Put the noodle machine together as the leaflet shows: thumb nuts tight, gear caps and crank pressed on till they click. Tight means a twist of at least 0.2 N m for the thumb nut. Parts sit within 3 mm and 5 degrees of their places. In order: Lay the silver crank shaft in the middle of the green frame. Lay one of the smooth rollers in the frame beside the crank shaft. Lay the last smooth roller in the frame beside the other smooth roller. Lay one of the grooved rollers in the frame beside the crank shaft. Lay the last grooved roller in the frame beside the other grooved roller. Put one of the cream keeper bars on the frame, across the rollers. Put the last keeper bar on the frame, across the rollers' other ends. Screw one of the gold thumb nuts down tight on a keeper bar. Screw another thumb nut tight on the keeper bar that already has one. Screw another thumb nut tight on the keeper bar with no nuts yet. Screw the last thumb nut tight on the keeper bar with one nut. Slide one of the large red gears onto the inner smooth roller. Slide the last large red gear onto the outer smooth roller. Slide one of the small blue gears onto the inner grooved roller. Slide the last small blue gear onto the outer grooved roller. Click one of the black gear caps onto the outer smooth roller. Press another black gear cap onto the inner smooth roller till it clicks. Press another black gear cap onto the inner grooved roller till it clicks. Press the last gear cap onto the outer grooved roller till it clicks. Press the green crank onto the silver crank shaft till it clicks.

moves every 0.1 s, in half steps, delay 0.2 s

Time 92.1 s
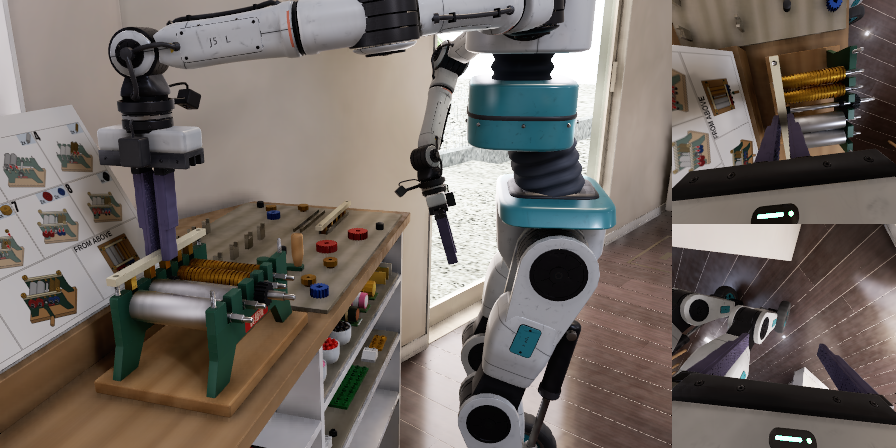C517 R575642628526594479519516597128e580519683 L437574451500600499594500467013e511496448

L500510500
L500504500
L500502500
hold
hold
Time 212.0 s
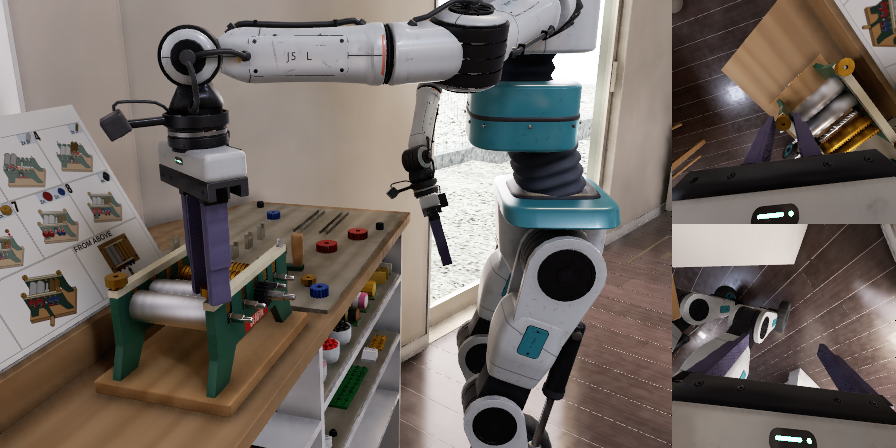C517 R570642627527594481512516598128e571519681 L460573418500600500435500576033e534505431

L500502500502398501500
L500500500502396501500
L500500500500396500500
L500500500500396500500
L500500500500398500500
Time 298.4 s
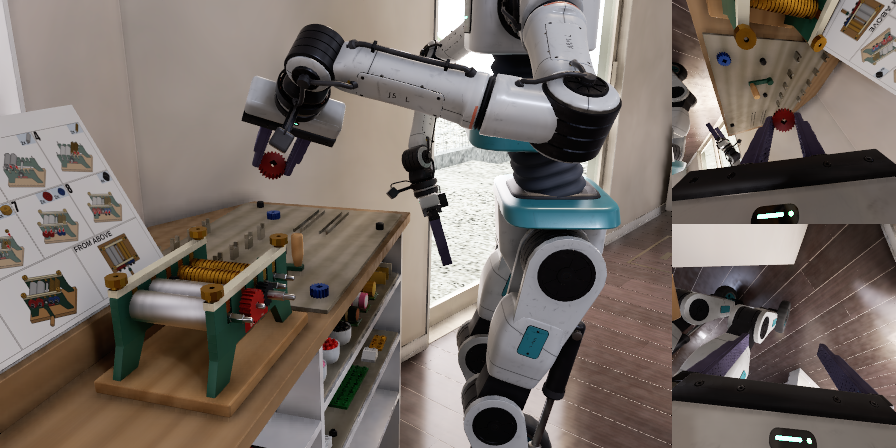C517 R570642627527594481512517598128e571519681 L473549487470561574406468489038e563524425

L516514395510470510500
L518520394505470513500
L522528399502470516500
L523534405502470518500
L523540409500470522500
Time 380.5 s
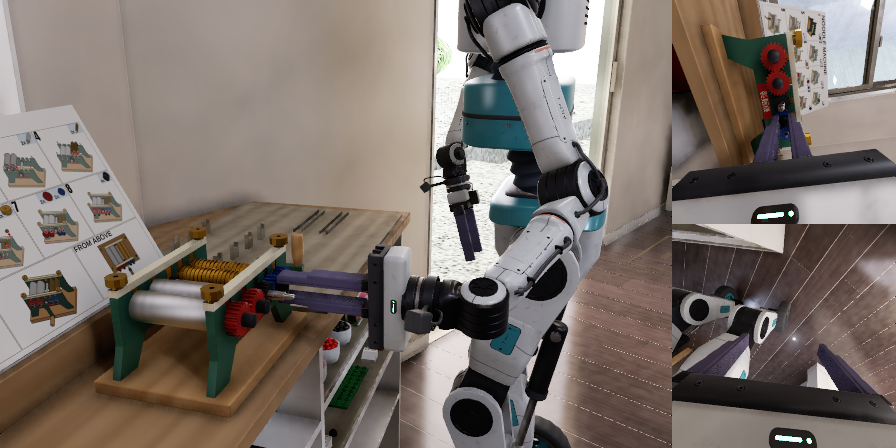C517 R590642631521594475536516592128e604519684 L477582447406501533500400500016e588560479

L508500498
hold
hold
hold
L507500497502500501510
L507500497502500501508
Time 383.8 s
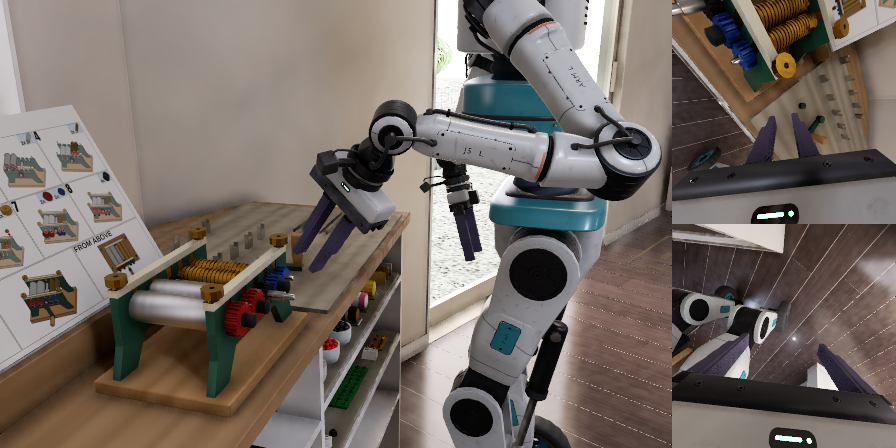C517 R590642631521594475536516592128e604519684 L484587484455584531440446559029e587543451

L453512541476506472500
L455512537477506473500e346478507
L460512534480506472500e364482526
L468512529483506472500
L476508525490506476500
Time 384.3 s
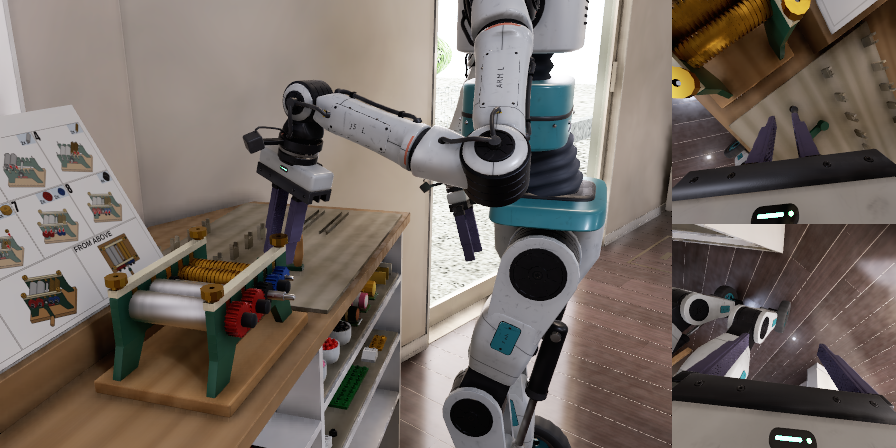C517 R590642631522594475536516592128e604519684 L471590496480597510434479572029e544541446

L485504519494506484500
L493502510498504492500e473494515
Le488490499
L499500502500500500500
hold
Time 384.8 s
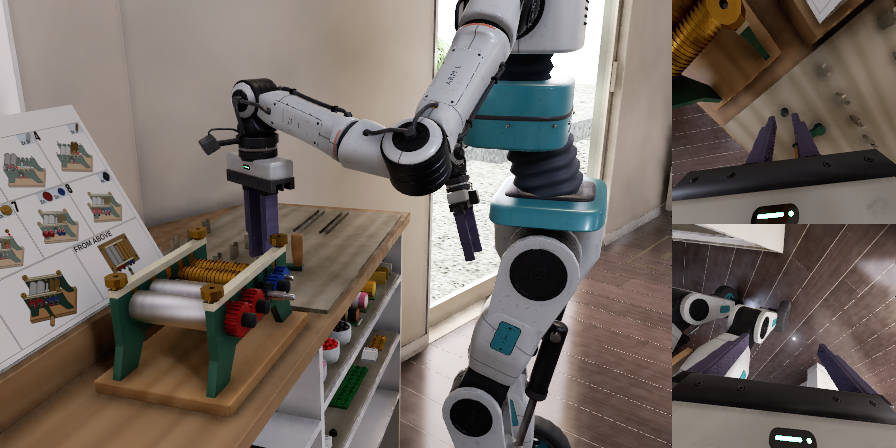C517 R590642631522594475536516592128e604519684 L466592502500600500435500576029e524540456

hold
hold
L499516502
L499532502
L500542500
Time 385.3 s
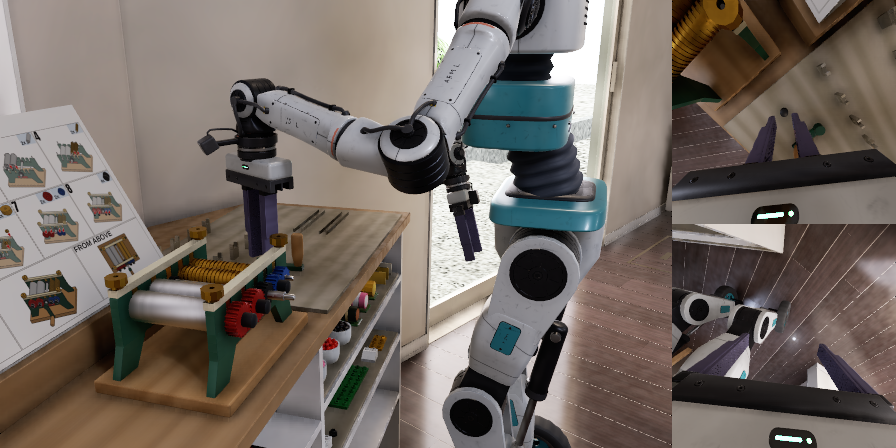C517 R590642631521594475536516592128e604519684 L466592502500600500435500576029e523540456

L498544499
L497538501502500501500
L499528502
L500514500
hold
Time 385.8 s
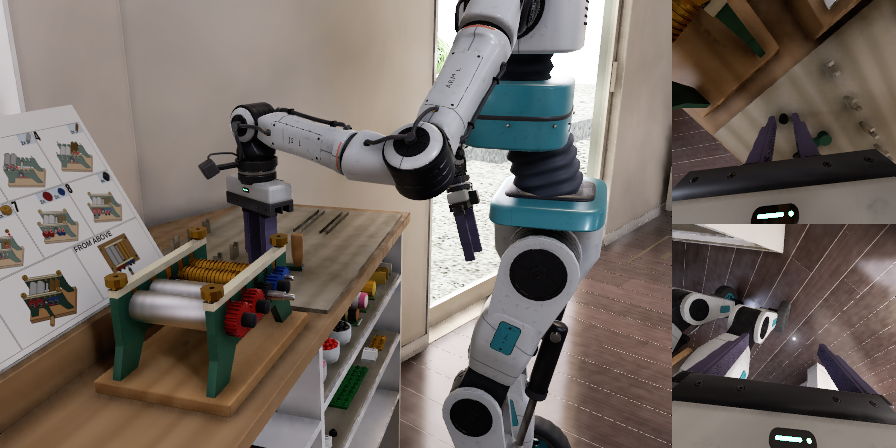C517 R590642631521594475536516592128e604519684 L465603502500600500435500576029e525543457

hold
L500498500500500500470
hold
L500500500
hold
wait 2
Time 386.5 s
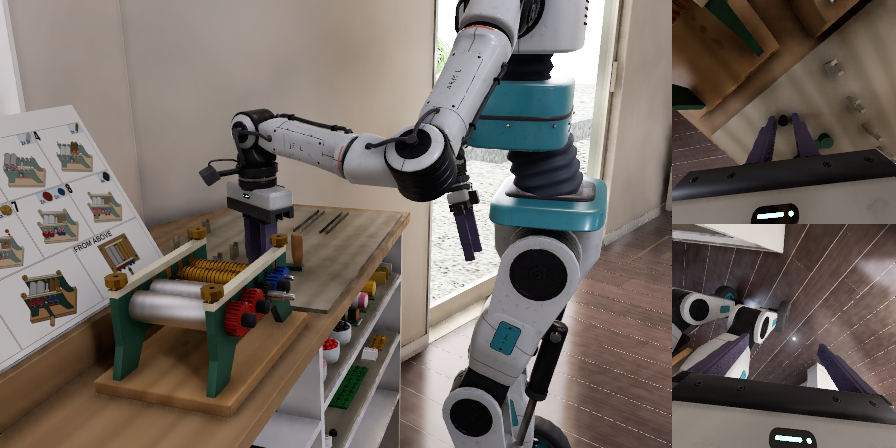C517 R590642631521594475536516592128e604519684 L465604502500600501435499576021e526543457

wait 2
L500474500
L500448500501500503500
L502442497507498514500e519478462
L507450493515498527500
L515458488520500531500
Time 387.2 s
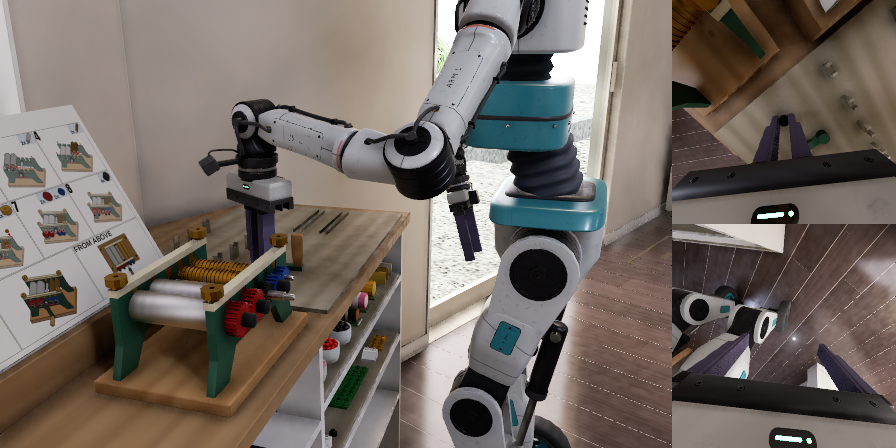C517 R590642631522594475536516592128e604519684 L465599502499600501435499576016e525542456

L523466484523502530500
L530474481524504528500
L534480475525502527500
L536486469525500527500
L537490463525498527500
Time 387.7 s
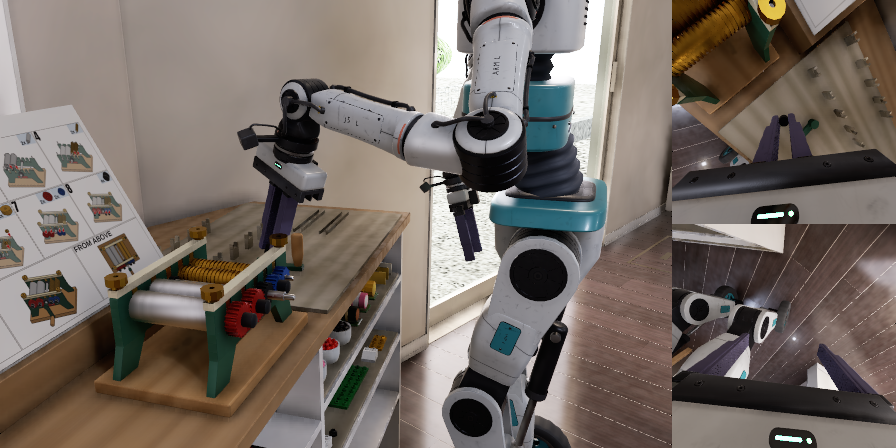C517 R590642631521594475536517592128e604519684 L470588498472594520440466573016e548536440

L540494459526496525500
L538496458526494525500
L536496457526492525500e614496553
L534498453525490524500e596512572
L531500451525488524500e576528588
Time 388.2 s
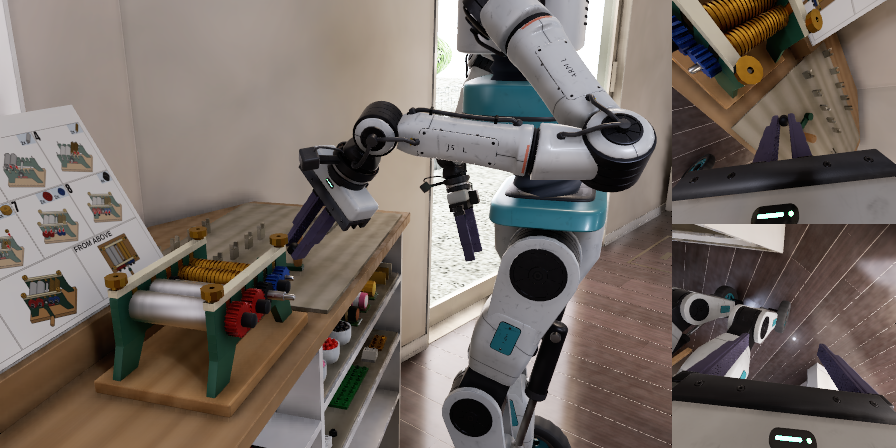C517 R590642631521594475536516592128e604519684 L481585488450576541451436559016e588537446

L528500451525486524500e557526584
L525500452524484526500
L521502451522484525500
L516502451519482525500
L512500450519480525500
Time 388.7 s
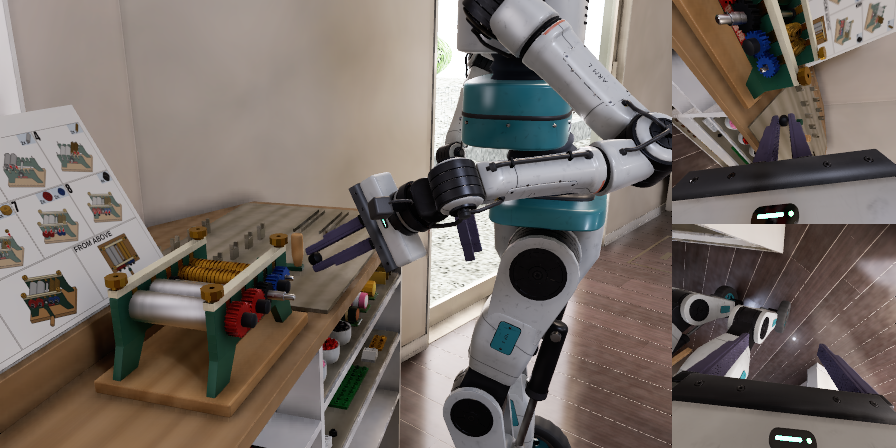C517 R590642631521594475536516592128e604519684 L489584475429550549463414535016e608542466

L508500450518480527500
L503498449518482527500
L495496451518482527500
L486496452515482527500
L483494462513488521500
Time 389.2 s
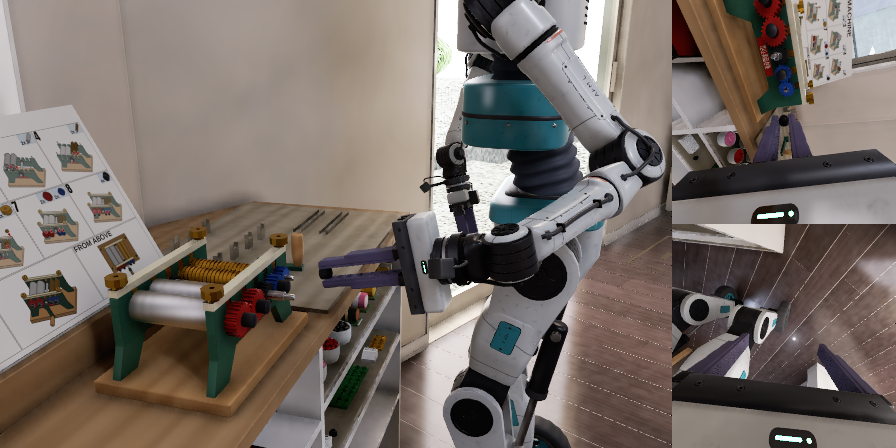C517 R590642631521594475536516592128e604519684 L492584460411521541482402513016e606550480

L482494473510494514500
L486496485506496509500
L493498496
L498498499
hold
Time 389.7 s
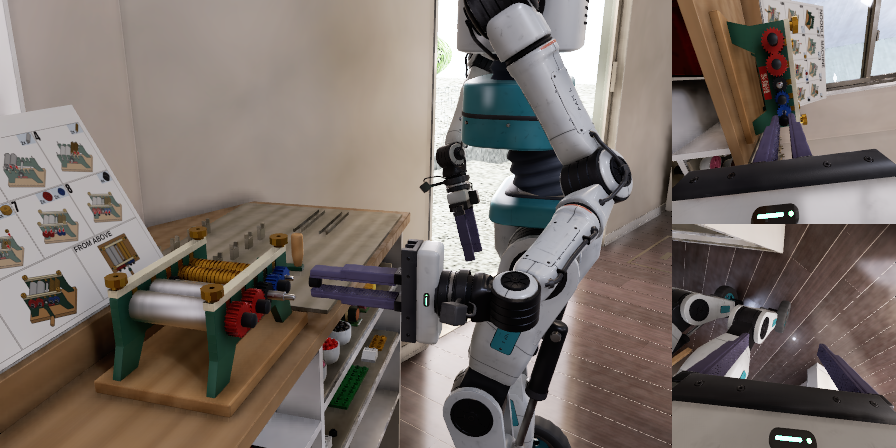C517 R590642631521594475536516592128e604519684 L488582451406500533500400500016e597557483

hold
hold
hold
L489500502
L479500505
L477500509
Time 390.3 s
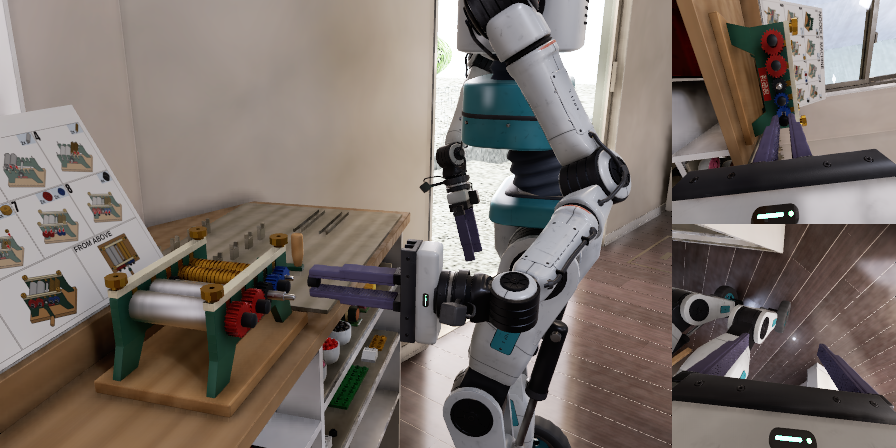C517 R590642631521594475536516592128e604519684 L488582451406500533500400500016e597557483

L478500507
L482500505
L487500505
L488500507
L488500504
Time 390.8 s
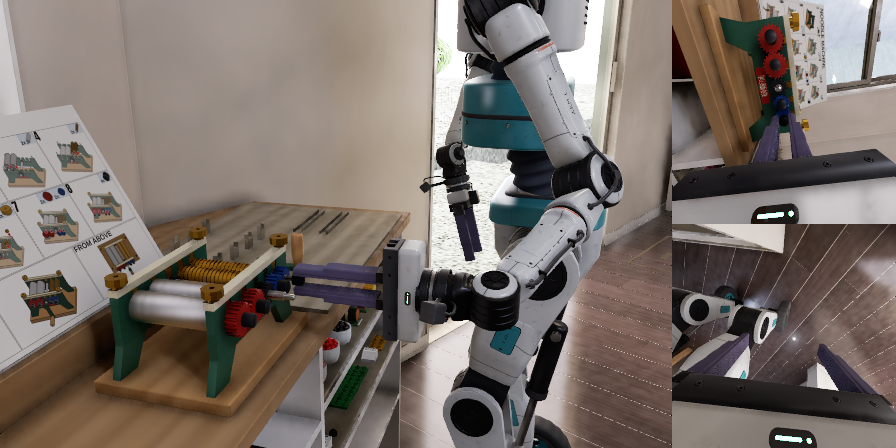C517 R590642631521594475536516592128e604519684 L482582453406500533500400500016e594558483

hold
hold
L500500500
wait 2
L493500503
L488500504
L484500506
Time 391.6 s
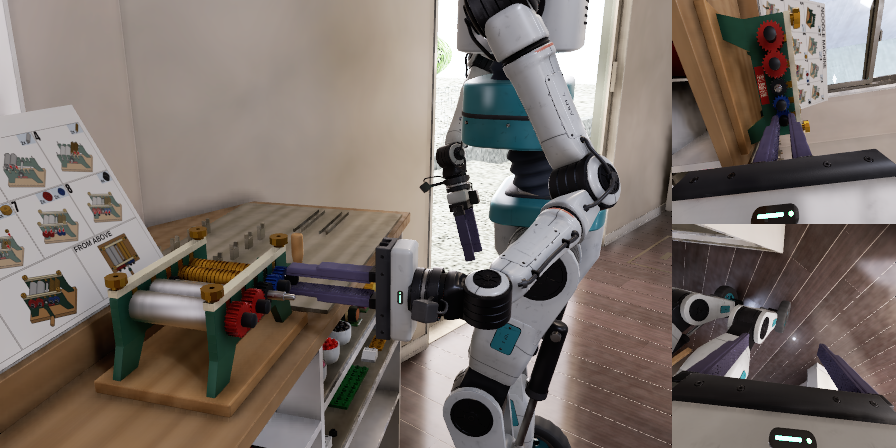C517 R590642631521594475536516592128e604519684 L480582454406500533500400500016e593559483

L481500507
L480500508
L480500508
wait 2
L487500505
L492500504
L499500502
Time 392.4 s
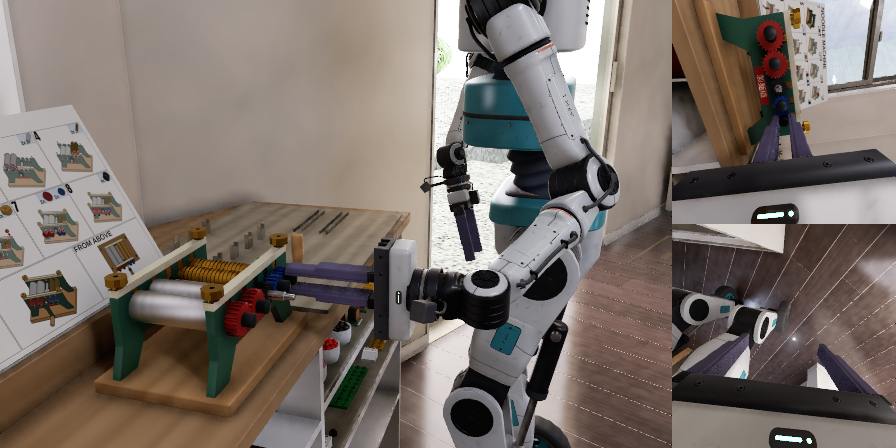C517 R590642631521594475536517592128e604519684 L480582454406500533500400500016e593559483

L503500499
L506500499
L508500498
hold
hold
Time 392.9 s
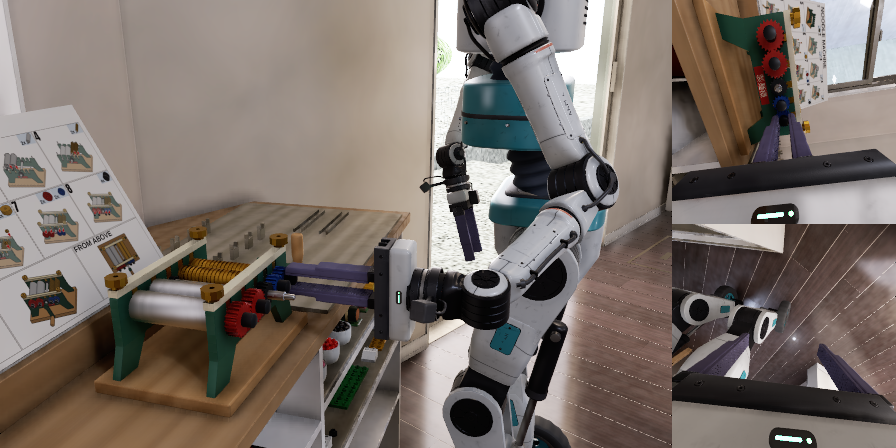C517 R590642631521594475536516592128e604519684 L480582454406500533500400500016e593559483

hold
L504500498500500500510
L504500498500500500507
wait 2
L507500497
L503500499
hold
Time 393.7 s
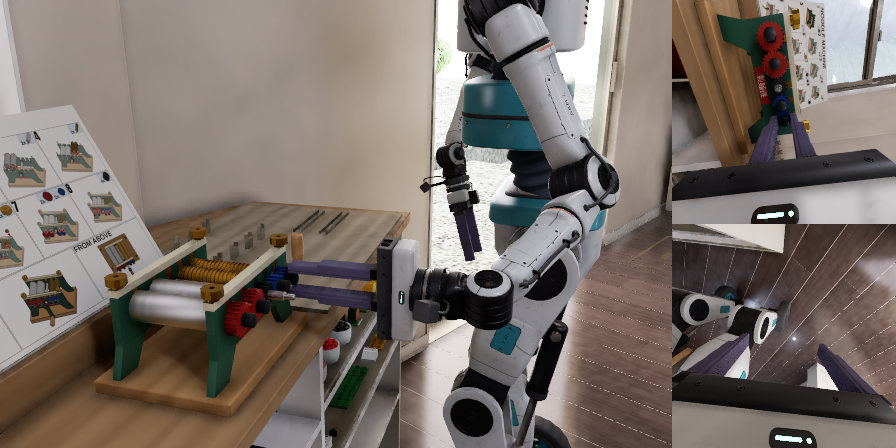C517 R590642631521594475536516592128e604519684 L481582453406500533500400500023e594559483

hold
hold
L523500491
L545502487499502494516
L548508501498504482500
L535510519497508472500
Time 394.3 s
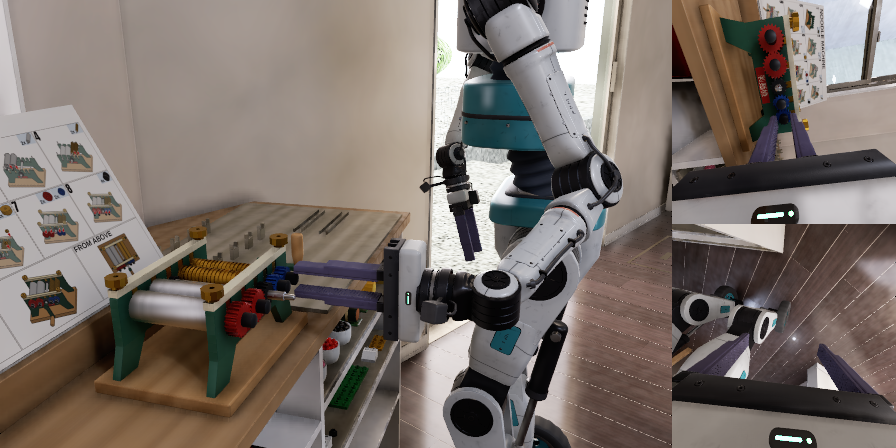C517 R590642631521594475536516592128e604519684 L486583452406502534498400500023e597557483

L523510537499512466500e550458469
L512510547499516466500
L506510552499516466500
L501510556497516464500
L497508558496518466500
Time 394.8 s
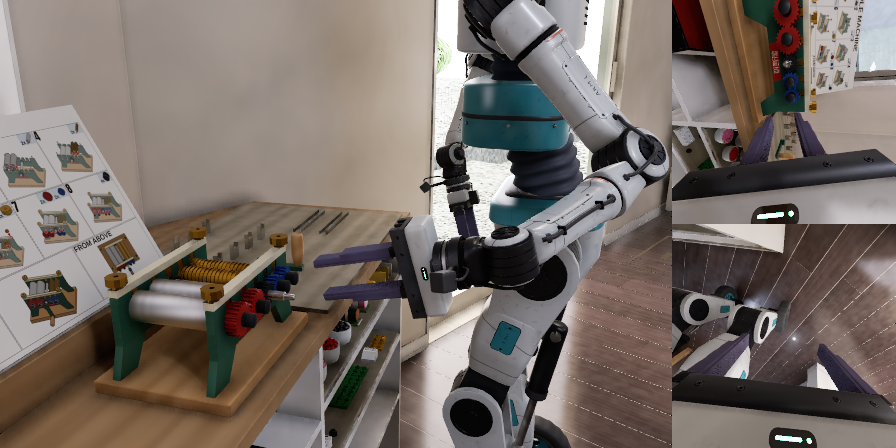C517 R590642631522594475536516592128e604519684 L491585462415531543468405504039e608547475

L494508559498518467500
L490508561496516466500e474484446
L485506562494516467500e459496450
L477504562494516467500
L475502563494516467500
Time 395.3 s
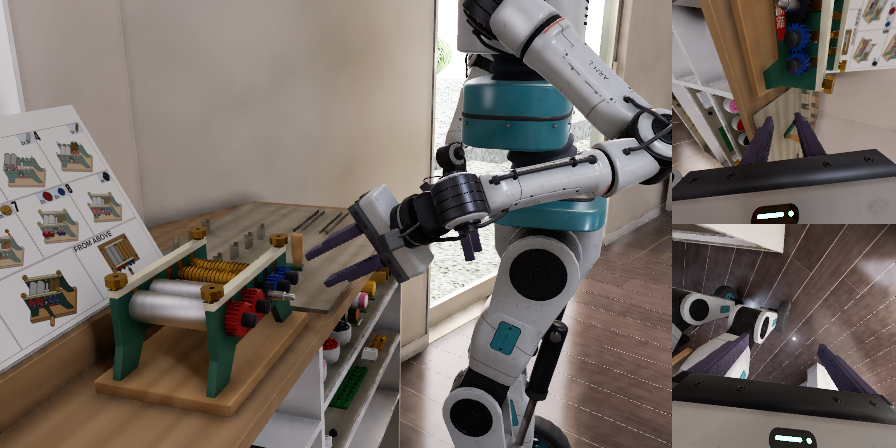C517 R590642631522594475536516592128e604519684 L489587479438557553441421516039e604540459

L470502562491514467500
L466500561486512467500
L459498557482508469500
L452496552479504471500
L448492545475498473500
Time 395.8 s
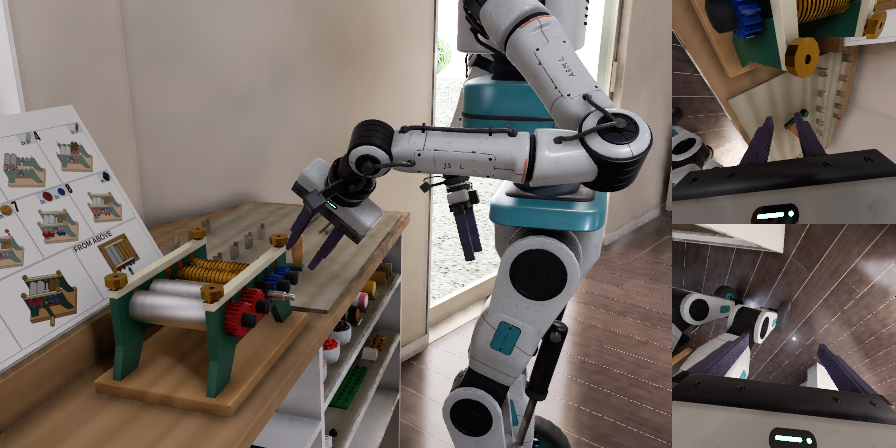C517 R590642631521594475536516592128e604519684 L482588494463577552424443530039e583537444

L445490535474492478500
L450490527473488482500
L458492522476484486500
L464492524477482487500
L471492529477482487500e410506548
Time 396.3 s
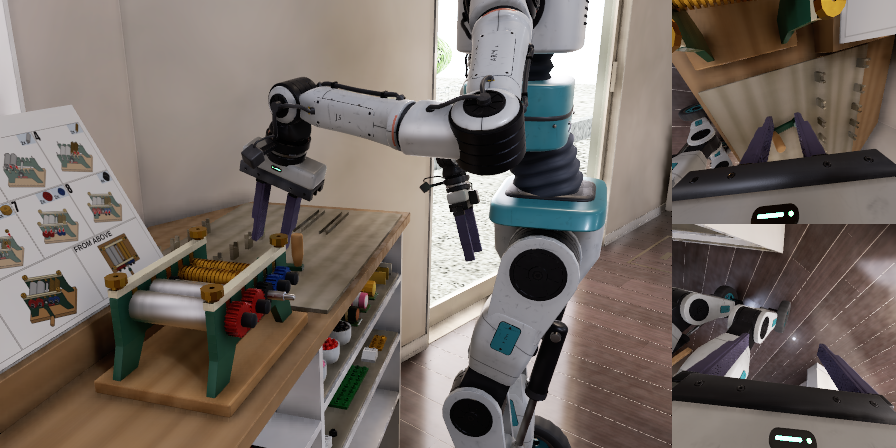C517 R590642631522594475536516592128e604519684 L467586505481594527411472535039e537529439

L479494539478482485500
L488496560479482481500
L498496571480488479500
L503496563487494484500e440510578
L504498544492498490500e462492542
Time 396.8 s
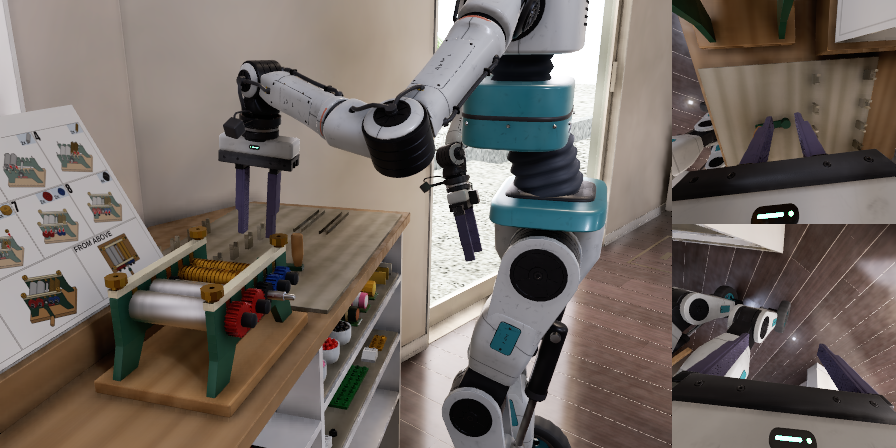C517 R590642631522594475536516592128e604519684 L462585518495600503403494524039e514535461

L504500522e479488517
L503500509501500498500e492492502
L501500503e497496498
hold
hold
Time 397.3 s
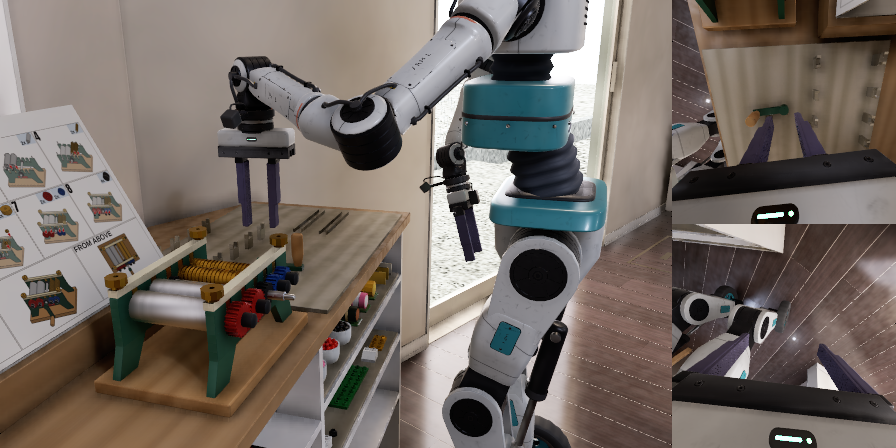C517 R590642631522594475536516592128e604519684 L463585524500600500403500523039e508534466

hold
L500522500
L500548500
L502566501
L501568503500502500500
L500556500
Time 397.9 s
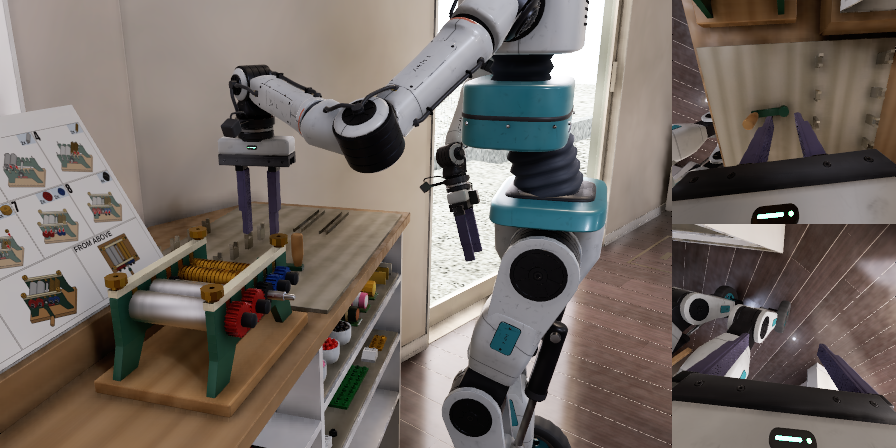C517 R590642631521594475536516592128e604519684 L463590524500600500403500523039e509535466

L500538500
L500518500
L500506500500500500500
hold
L500500500500500500460
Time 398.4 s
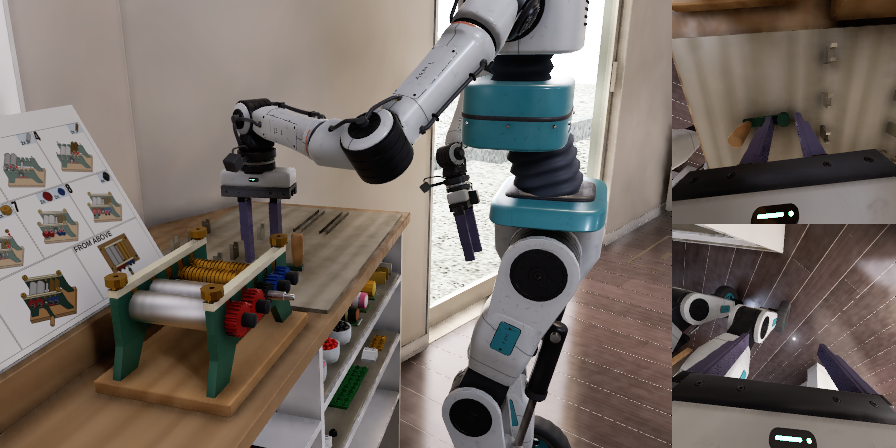C517 R590642631521594475536516592128e604519684 L463603524500600500403500524039e512539467

hold
hold
hold
hold
hold
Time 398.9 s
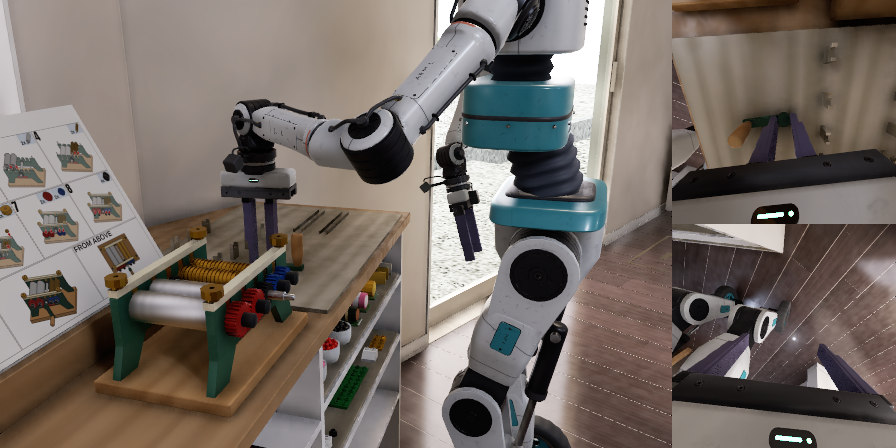C517 R590642631521594475536516592128e604519684 L463603524500600500403500524023e512539467

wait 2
L500472500
L498446499502500501500
L496428499509504511500
L496422502520508521500
L501428498527512518500e530462431
L504442493529514510500e534456429
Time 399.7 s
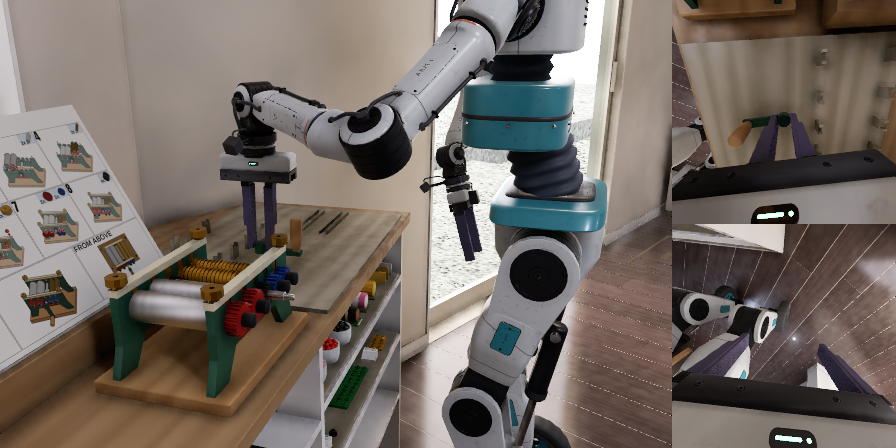C517 R590642631522594475536516592128e604519684 L463593524496600503403495525023e512536464

L510454490533516505500e540456430
L515462486533516501500
L519468479534516499500
L522476474534514499500e557452444
L525484471530512499500e563482460
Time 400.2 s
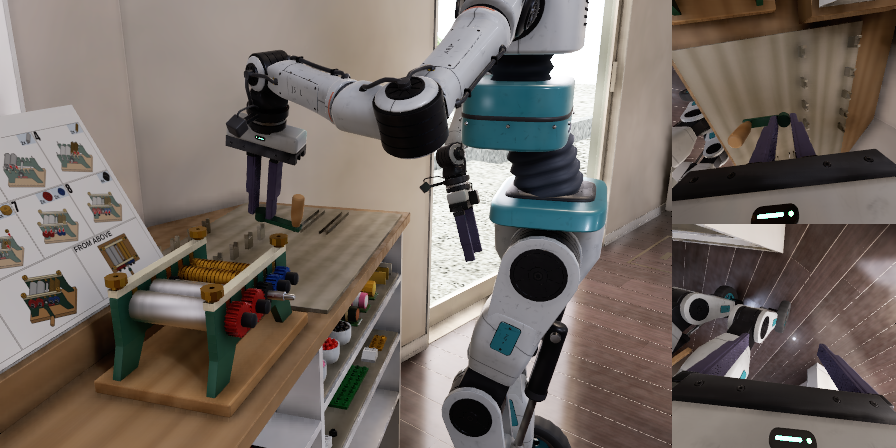C517 R590642631522594475536516592128e604519684 L465577522489593536409476534023e525521441

L527490467527508499500e567520480
L531496461526506501500e580546492
L544500443525502505500
L552506424524498511500
L554514416519492518500
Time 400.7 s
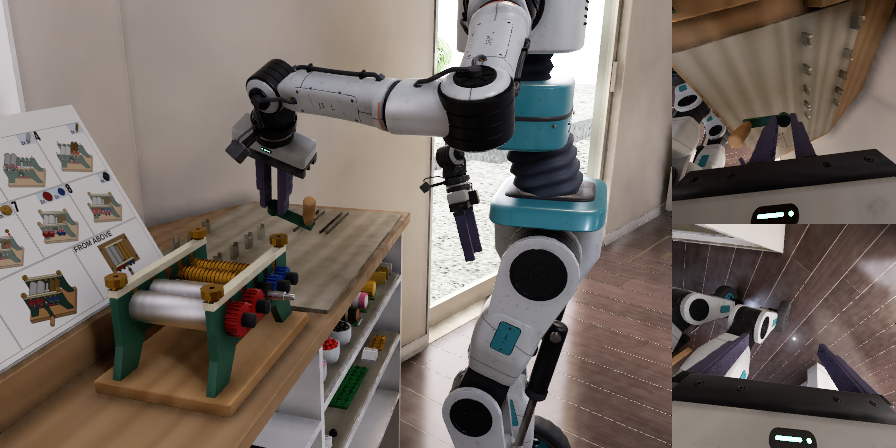C517 R590642631521594475536516592128e604519684 L473573512492578562412465533023e548527435

L552520417513486521500
L546520418506482523500
L541520422503480528500
L534518429500478529500
L529516433497478529500
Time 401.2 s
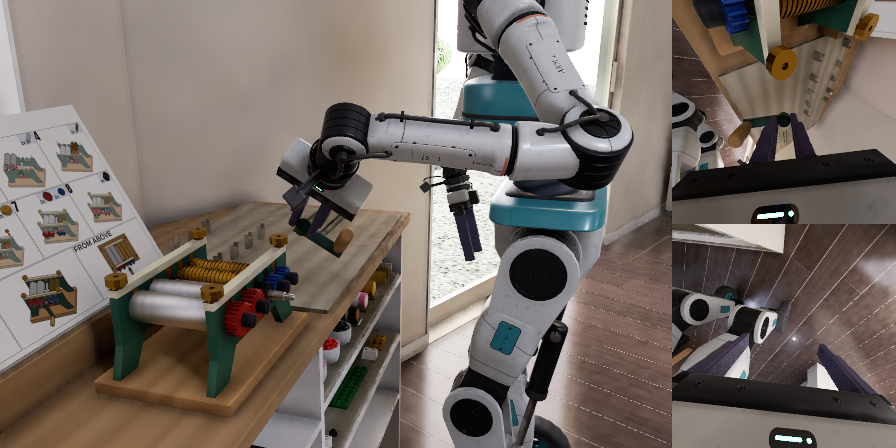C517 R590642631521594475536517592128e604519684 L486577489469565569419444517023e585538445

L524516436494480530500
L520514439494480530500
L516510441494480530500
L513510441494482530500
L510508442494484530500
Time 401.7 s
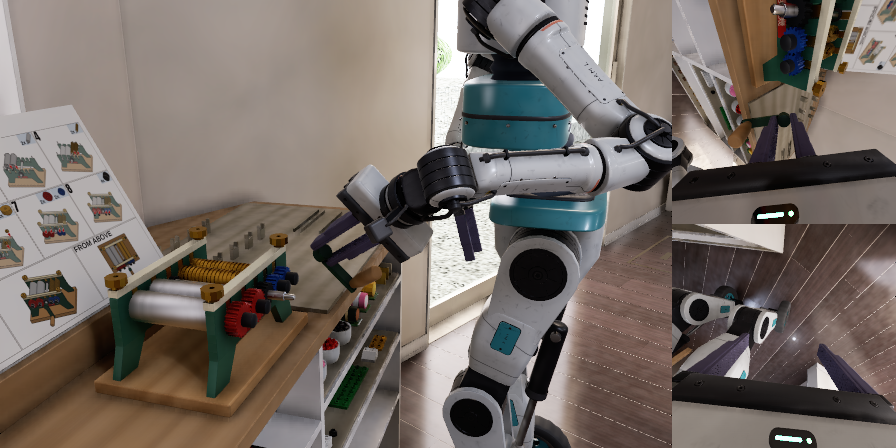C517 R590642631521594475536516592128e604519684 L493581470438553558437422505023e604543463

L508506442493484532500
L504506445493484532500
L499504444495484533500
L495502443494486534500
L489500442494488534500
